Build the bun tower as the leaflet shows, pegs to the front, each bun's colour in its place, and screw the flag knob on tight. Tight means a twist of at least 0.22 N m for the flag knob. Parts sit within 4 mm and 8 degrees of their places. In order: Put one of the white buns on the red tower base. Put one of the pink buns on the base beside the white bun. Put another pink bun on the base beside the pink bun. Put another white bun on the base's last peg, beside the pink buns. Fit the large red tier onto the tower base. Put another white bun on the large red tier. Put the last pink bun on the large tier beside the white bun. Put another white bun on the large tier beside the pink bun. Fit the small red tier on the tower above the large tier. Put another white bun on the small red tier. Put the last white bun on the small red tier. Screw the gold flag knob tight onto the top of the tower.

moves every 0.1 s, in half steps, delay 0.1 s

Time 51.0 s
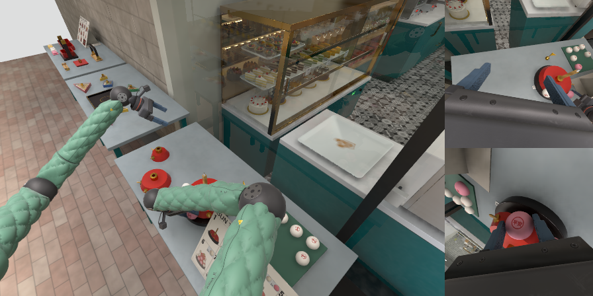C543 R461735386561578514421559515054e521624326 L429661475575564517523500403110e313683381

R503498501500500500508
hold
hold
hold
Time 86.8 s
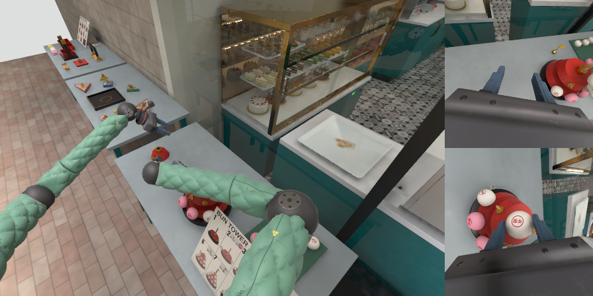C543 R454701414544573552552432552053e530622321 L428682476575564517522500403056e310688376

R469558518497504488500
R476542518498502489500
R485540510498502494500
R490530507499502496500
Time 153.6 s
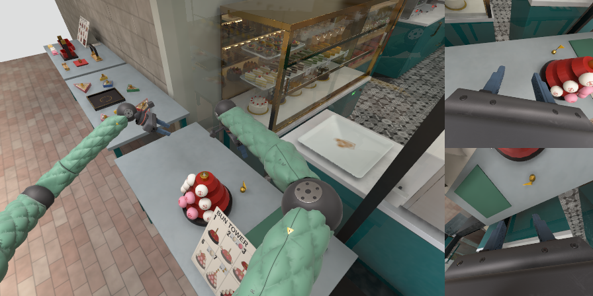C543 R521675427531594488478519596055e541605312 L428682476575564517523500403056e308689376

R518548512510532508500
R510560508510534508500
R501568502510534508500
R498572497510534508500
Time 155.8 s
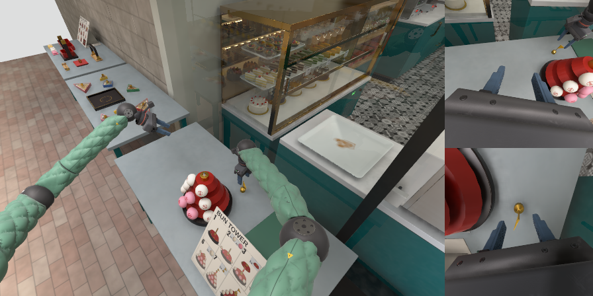C543 R523729431500600500564501577055e546639310 L428682476575564517523500403056e308689376

hold
hold
hold
R501510497
R501524497
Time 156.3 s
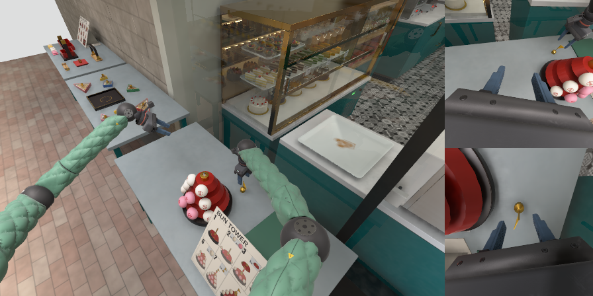C543 R523729431500600500564500577055e546640310 L428682476575564517523500403056e308689376

R501536497
R501540497502500499500
R499546496
R501544497
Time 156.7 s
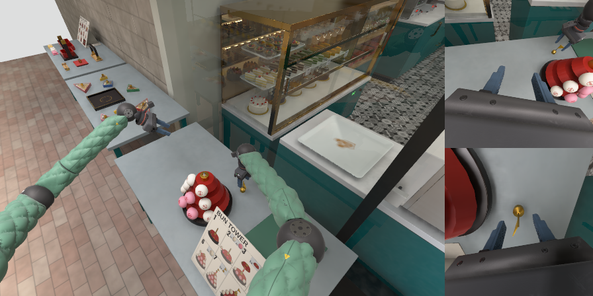C543 R523738431500600500564500577055e544645310 L428682476575564517523500403056e308689376

R501546497
R501542497500498500500
R501534497
R501528497
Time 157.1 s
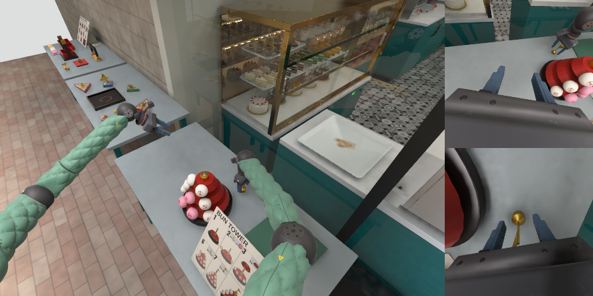C543 R523748431500600500563500577055e541651311 L428682476575564517523500403056e308689376

R499512496
R499500496
R501496497
R501496497502500499460
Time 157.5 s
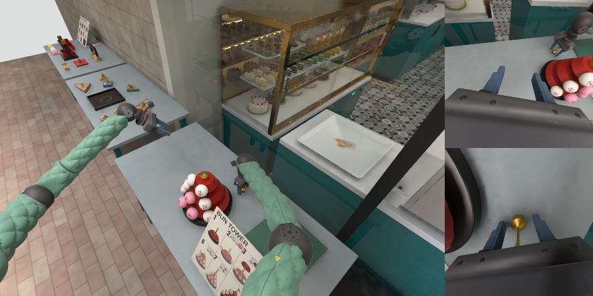C543 R523751431500600500563500577055e541652311 L428682476575564517523500403056e308689376

R501496497502500499460
R501496497500500500460
R501496497500500500460
R501496497500500500471
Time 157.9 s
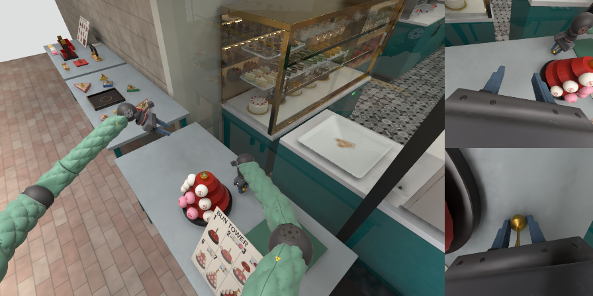C543 R523751431500600500563500577029e541652311 L428682476575564517523500403056e308689376

hold
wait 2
R497480495501498502500
R494464494501494502500
R493454493500488500500
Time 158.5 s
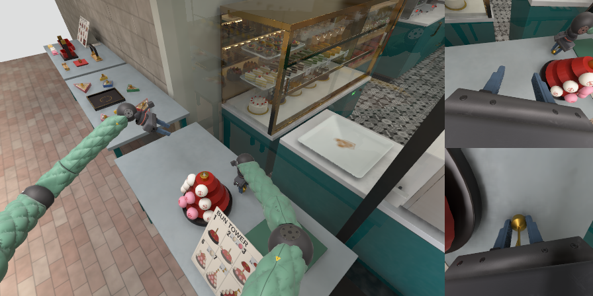C543 R523749431500600500562500578029e542650311 L428682476575564517523500403056e308689376

R486450490500482500500
R480446487500476500500
R475442488500470500500
R474444486500466500500e492476510
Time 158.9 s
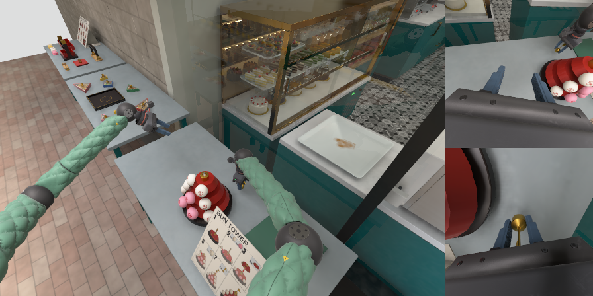C543 R519738429500600501550499587029e546644309 L428682476575564517523500403056e308689376

R473446484500466500500
R471444485500464500500
R470444487500464500500
R470446484498464501500
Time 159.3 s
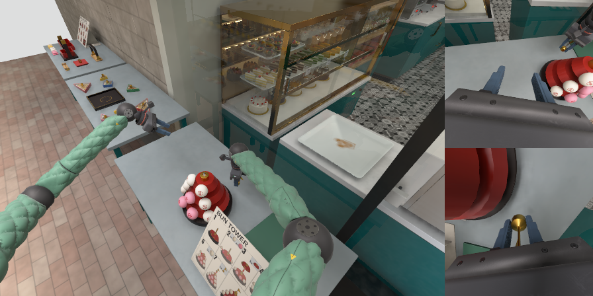C543 R513727427500600501524499597029e549636308 L428682476575564517523500403056e308689376

R470444484498464501500
R470444484500464500500
R470446484500464500500
R470446484500464500500
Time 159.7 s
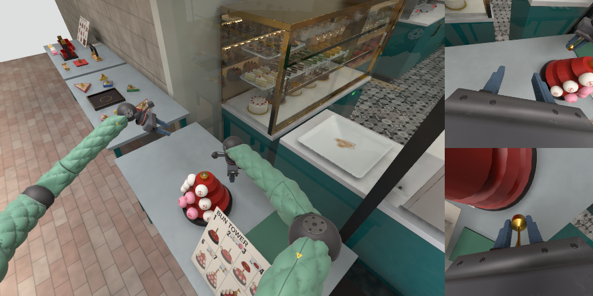C543 R506716424500600501497499600029e550629307 L428682476575564517523500403056e308689376

R470446484500464500500
R467450483500466500500
R465450483500464500500
R462452482500464500500
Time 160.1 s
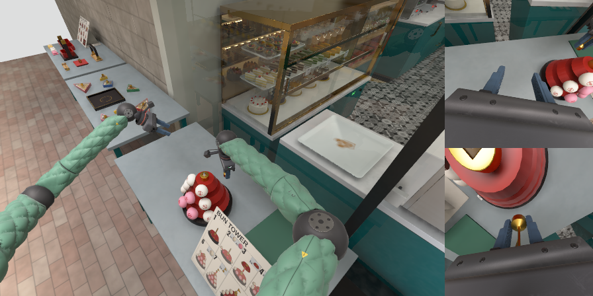C543 R499705421500600501470499595029e551623306 L428682476575564517523500403056e308689376

R461456480498464501500
R457456478498464501500
R457456478500464500500
R457458478500464500500
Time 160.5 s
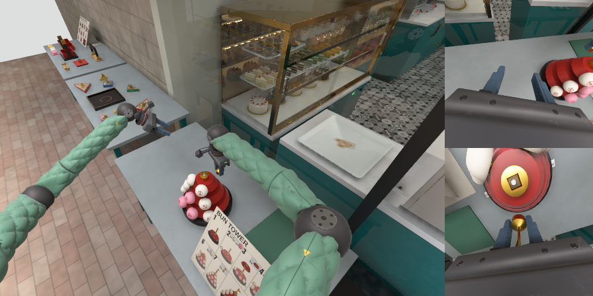C543 R490696417500600500445500583029e551619306 L428682476575564517523500403056e308689376

R457460478500464500500
R459464482500464500500e478488517
R462470482500466500500
R470482484500472500500
